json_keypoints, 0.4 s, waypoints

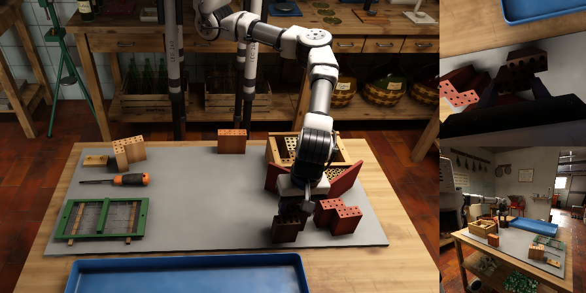R 833 184 77, -1 1 -100, 5 -100 -1, 59. Base. Camera 1328 -45 754, -74 5 -67, 5 100 2
{"arm": {"points": [833.4, 183.6, 197.5, 830.6, 223.6, 77.8, 834.5, 145.1, 77.2]}, "base": [0.0, 0.0, 0.000]}

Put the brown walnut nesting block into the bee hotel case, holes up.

{"arm": {"points": [834.2, 183.8, 232.8, 831.6, 218.8, 113.1, 835.0, 150.3, 112.6]}}
